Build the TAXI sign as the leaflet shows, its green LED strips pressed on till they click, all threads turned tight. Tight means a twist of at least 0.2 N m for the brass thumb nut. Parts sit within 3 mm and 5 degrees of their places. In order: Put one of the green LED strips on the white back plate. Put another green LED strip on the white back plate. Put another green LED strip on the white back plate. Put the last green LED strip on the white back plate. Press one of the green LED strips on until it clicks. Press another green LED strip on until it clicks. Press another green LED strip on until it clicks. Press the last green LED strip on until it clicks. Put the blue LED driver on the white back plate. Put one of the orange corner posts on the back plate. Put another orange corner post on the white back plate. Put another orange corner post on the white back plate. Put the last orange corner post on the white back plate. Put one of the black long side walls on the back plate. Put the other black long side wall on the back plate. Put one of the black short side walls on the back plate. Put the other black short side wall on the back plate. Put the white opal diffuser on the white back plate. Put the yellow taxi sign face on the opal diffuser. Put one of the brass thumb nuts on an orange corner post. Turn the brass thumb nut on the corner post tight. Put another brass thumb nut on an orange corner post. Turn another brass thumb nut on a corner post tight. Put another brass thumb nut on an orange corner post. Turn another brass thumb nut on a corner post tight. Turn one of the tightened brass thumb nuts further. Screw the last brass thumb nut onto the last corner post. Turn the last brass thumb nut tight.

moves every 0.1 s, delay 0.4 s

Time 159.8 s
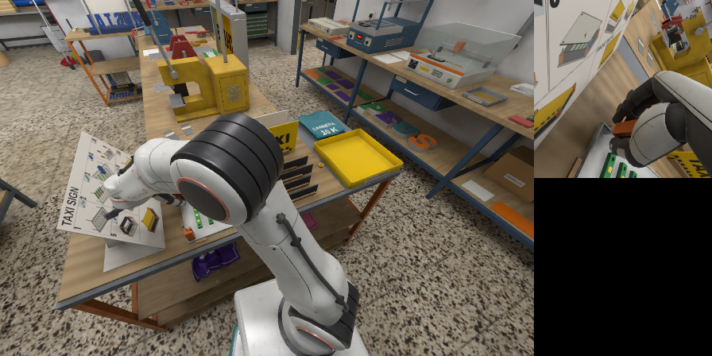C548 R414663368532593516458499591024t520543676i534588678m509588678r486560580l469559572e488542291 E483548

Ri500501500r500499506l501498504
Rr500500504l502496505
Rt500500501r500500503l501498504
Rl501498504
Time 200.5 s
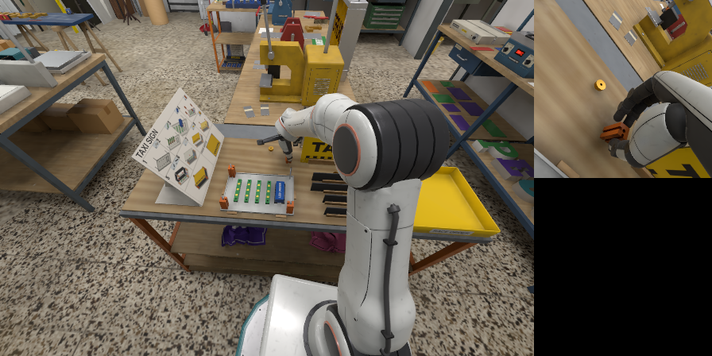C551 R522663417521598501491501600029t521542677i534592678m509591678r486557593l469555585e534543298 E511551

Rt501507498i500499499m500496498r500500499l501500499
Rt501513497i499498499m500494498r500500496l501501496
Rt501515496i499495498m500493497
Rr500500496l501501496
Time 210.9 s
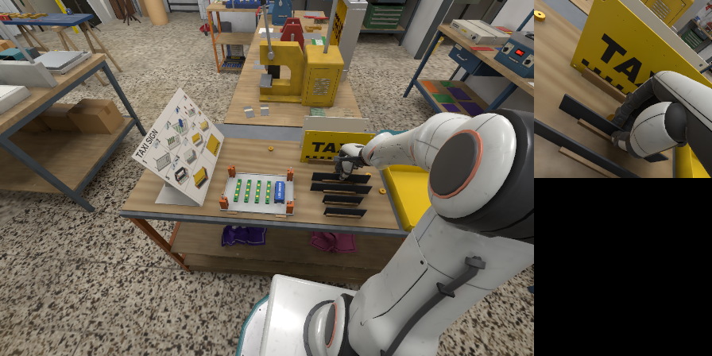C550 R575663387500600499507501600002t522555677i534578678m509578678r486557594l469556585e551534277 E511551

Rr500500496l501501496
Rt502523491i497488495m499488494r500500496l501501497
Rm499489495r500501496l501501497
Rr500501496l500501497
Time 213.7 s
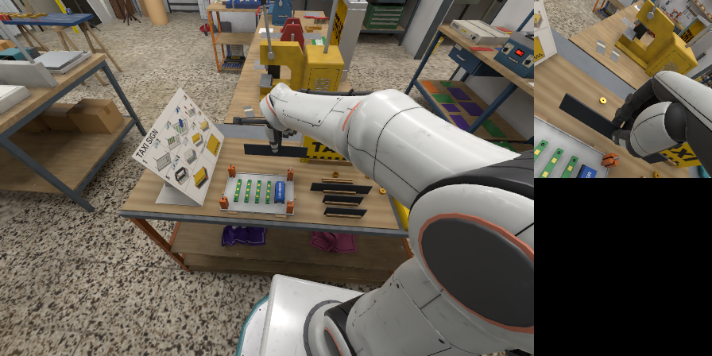C550 R503628391502600505508495600000t521557676i533577678m508577677r485560580l469559572e539531263 E511551

R499526499
R500521498
R501511498
hold
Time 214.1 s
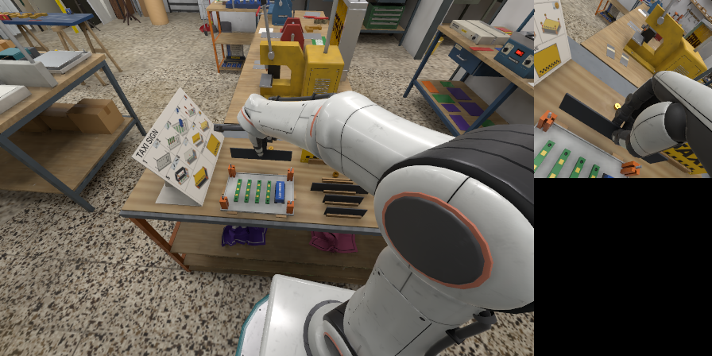C550 R491636392502600505508495600000t521557676i533577678m508577677r485560580l469559572e535532269 E511551

hold
hold
hold
hold
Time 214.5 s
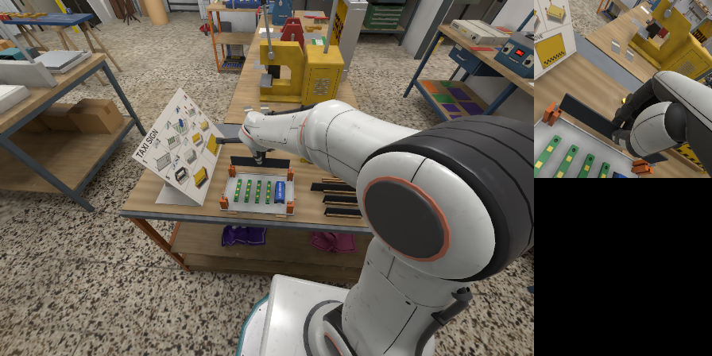C550 R491645391502600505507495600000t521557676i533577678m508577677r485560580l469559572e533533273 E511551

R502498500
hold
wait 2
R501502499500500498500
R501505499499500497500
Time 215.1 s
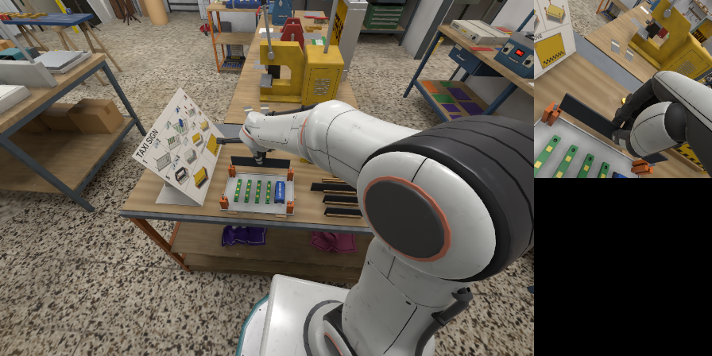C550 R491645392502600506507494600000t521557676i533577678m508577677r485560580l469559572e533533273 E511551

R500506499
R500504499
R500502498
R499500499
R501502499500499501500t501522492i498489496r500501499
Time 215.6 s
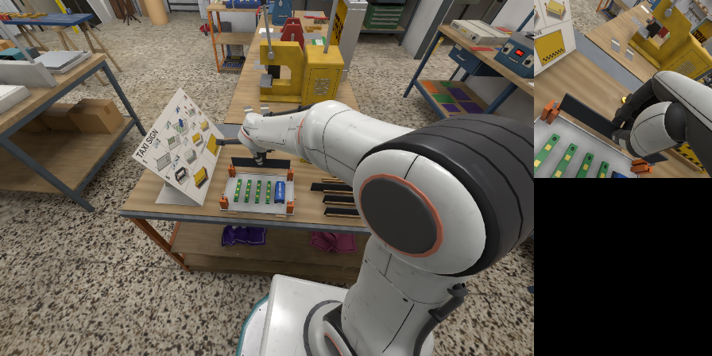C550 R491646392504600505507495600000t521557676i533577678m508577677r485560580l469559572e532533274 E511551

R503504499500500503500
hold
R501499499
hold
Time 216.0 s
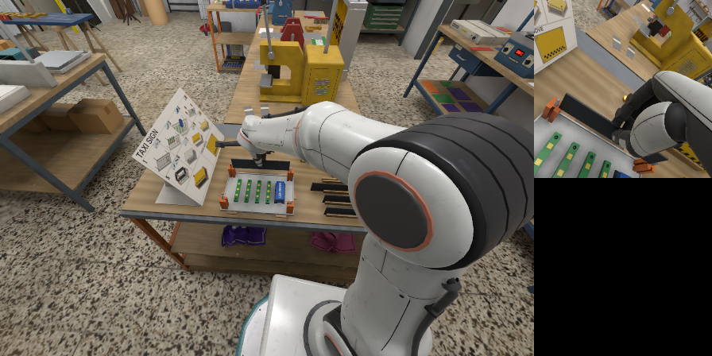C550 R491648391504600505507495600000t521557676i533577678m508577677r485560580l469559572e532533275 E511551

hold
R501510499
R501521499
R501524499
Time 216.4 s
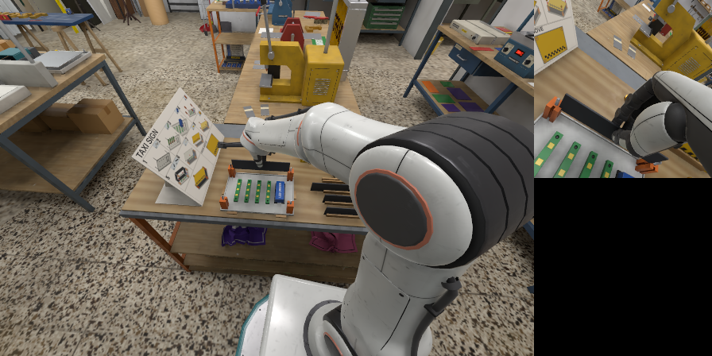C550 R491649391502600504507495600000t521557676i534576678m508577677r486561579l469559572e532533275 E511551

R501519499
R501513499
R501509499
hold
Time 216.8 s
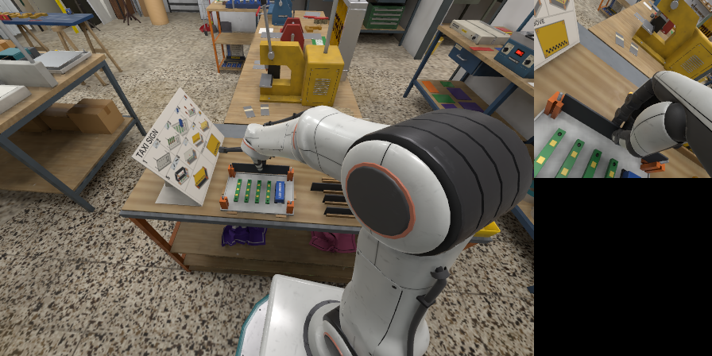C550 R491656391502600504507496600000t521557676i534576678m508577677r486561579l469559572e531534277 E511551

R501499499
hold
hold
R501500499t501512496i499494498m500494497
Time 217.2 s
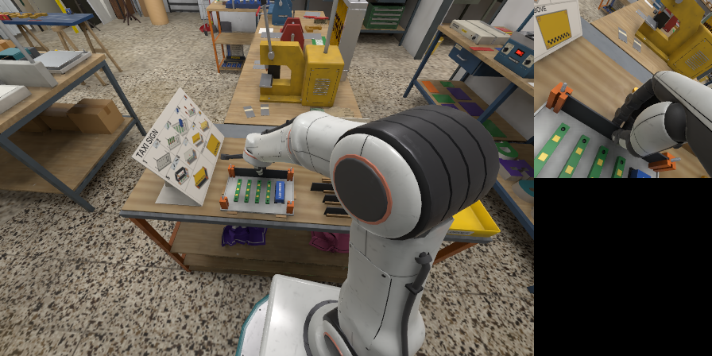C550 R491661391502600504507496600000t521557676i534576678m508577677r486561579l469559572e529536281 E511551

Rt499500500i500499500m500499500
Rt500499500i500501500m500501500
Rt500499500i500502500m500502500
Rt500499500i500503500m500502500
Rt500498500i500503500m500503500
Rt500495500i500505500m500505500r500500504l501498504
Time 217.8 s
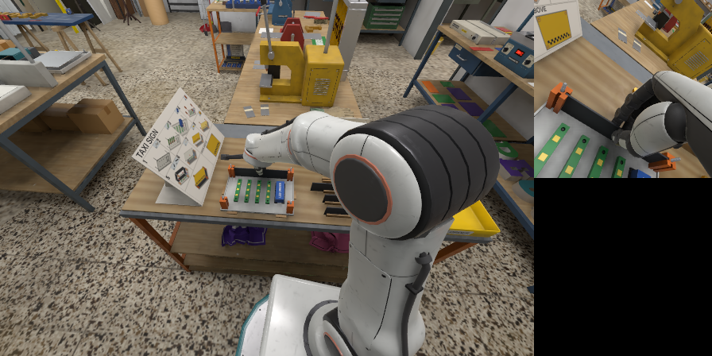C550 R491661391502600505507495600000t521556676i534577678m509577678r486561579l469559572e529536281 E511551

Rr500498505l500498504
Rr500497510l501497508
Rl500499505
Rr500500505l500500504
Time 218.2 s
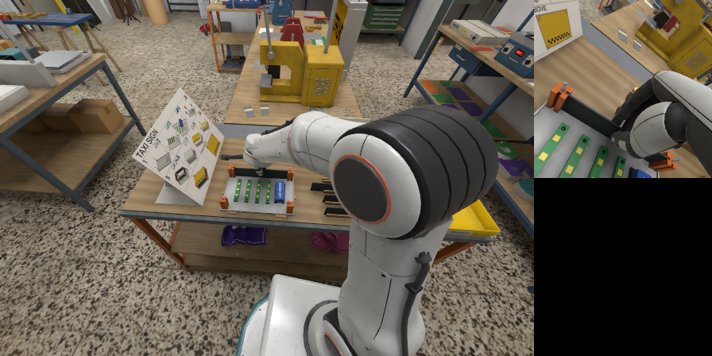C550 R491662391502600504507495600005t521554677i534580678m509580678r486561579l469559572e529536281 E511551

Rr500500503l501500502
Rr500500503l501500502
Rt500499500l501500502
Rr500499502l500500502
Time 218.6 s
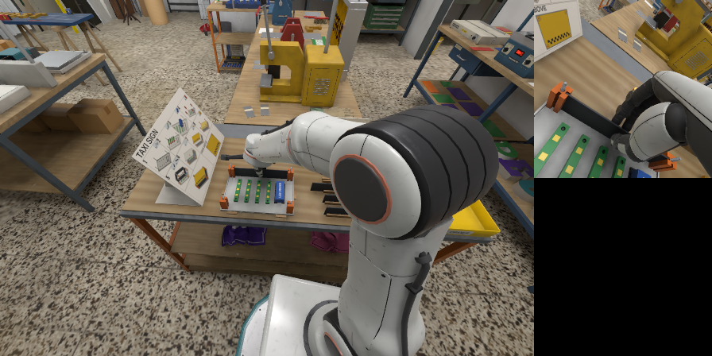C550 R491662391502600504507495600013t521550677i534584678m509584678r486558589l469556580e529536281 E511551

R501492499
R501479499l501499501
R506466498
R514459496
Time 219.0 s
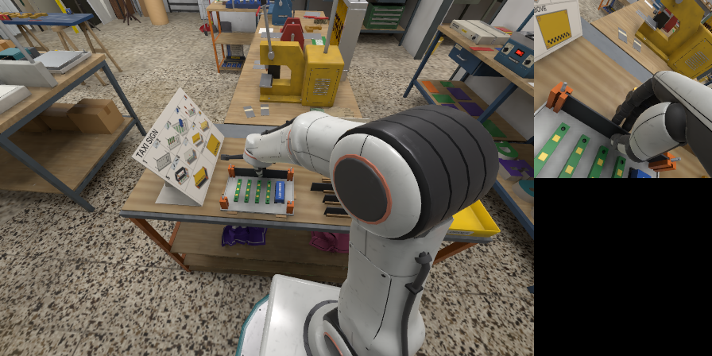C550 R491662391502600504507495600014t521549677i534584678m509584678r486558593l469556583e529536281 E511551

R527463494t500498500i500502500m500502500
R540478490
R548492489499500500500
R551500488498500500500
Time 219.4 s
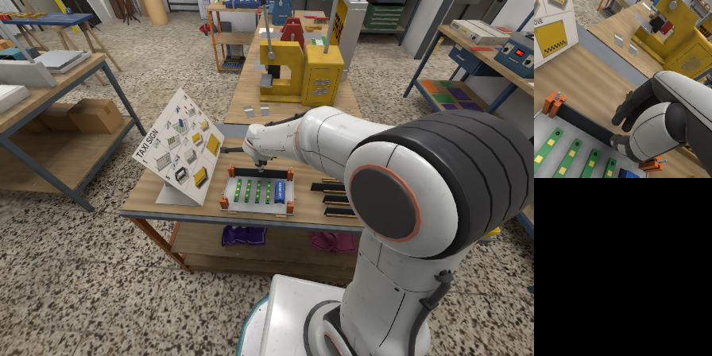C550 R493651391502600505507495600014t521549677i534584678m509584678r486557594l470555584e531534277 E511551

R551503488
R551504488499500500500
R551504488499500500500
R551504488
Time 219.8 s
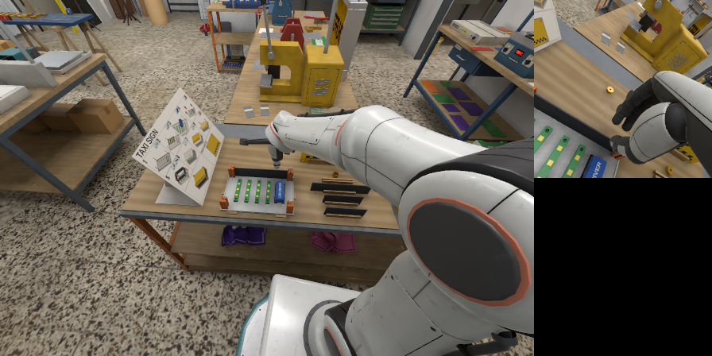C550 R510643387501600504507496600018t521547677i534586678m509586678r486557594l470555584e538531265 E511551

R552503488499501500500
R552504488
R550504489498500499500
R550505488
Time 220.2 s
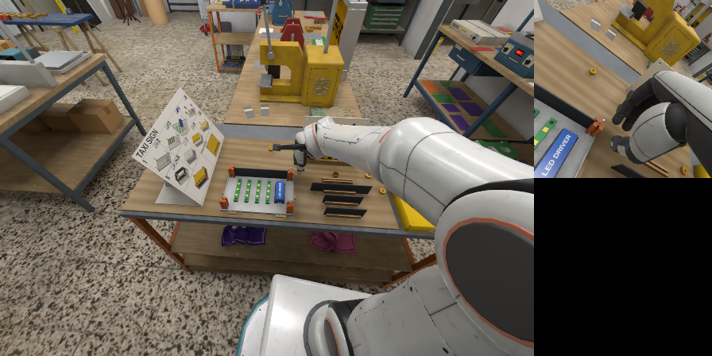C550 R532645382500600503507497600018t521547677i534586678m509586678r486557594l470555584e542530259 E511551

R549506489
R544510489499500499500
R534514491
R521517495
